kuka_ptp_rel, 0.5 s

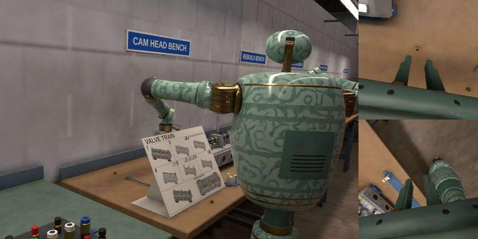R joints 101 66 -78 106 -132 133 56, 433 -356 317, 0 0 -100, -90 -43 0, 22. L joints 103 56 -126 88 -104 73 -134, 481 392 93, -2 0 -100, -61 79 1, 27. Torso joints 368. Base. Camera -1094 595 534, 97 -17 -16, -16 -99 6

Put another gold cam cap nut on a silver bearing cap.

L: PTP_REL {A1 -7.22, A2 -2.38, A3 1.11, A4 -4.60, A5 0.71, A6 -6.36, A7 2.04}
